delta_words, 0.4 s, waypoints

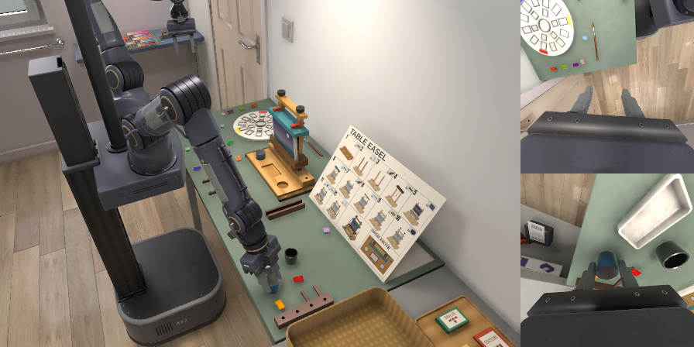R 0 881 647, 28 94 -20, 58 0 82, 41. L -335 580 1595, 1 100 0, -99 1 -16, 54. Base. Camera 911, -2 62 79, 100 4 0

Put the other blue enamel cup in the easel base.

R right 1 up 8 tipaway 0 close 9 B500500500
